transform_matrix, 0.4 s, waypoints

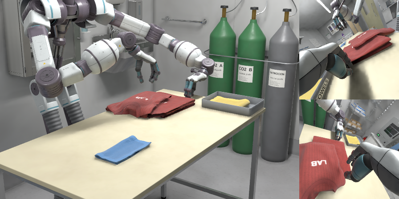R 571 55 202, 0 0 -100, 58 82 0, 32, tips 21 32 153, 30 84 155, 6 84 154. L 627 411 28, 2 -42 -91, -4 91 -42, 5, tips 21 -45 153, 30 -71 155, 6 -71 155. Base. Camera 1875 -1728 764, -56 78 -29, 81 58 0
right matrix: -0.817 0.577 0.003 0.571 0.577 0.817 -0.001 0.055 -0.003 0.001 -1.000 0.202; gripper: 0.032; thumb: 0.021 0.032 0.153; index: 0.030 0.084 0.155; middle: 0.006 0.084 0.154
left matrix: -0.999 -0.039 0.016 0.627 -0.043 0.906 -0.422 0.411 0.002 -0.422 -0.907 0.028; gripper: 0.005; thumb: 0.021 -0.045 0.153; index: 0.030 -0.071 0.155; middle: 0.006 -0.071 0.155
base: 0.000 0.000 0.000

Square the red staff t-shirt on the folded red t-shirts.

right thumb: 0.022 0.031 0.153; middle: 0.006 0.084 0.155
left matrix: -0.999 -0.038 0.015 0.622 -0.040 0.906 -0.421 0.403 0.002 -0.422 -0.907 0.027; gripper: 0.006; index: 0.030 -0.070 0.154; middle: 0.006 -0.072 0.155
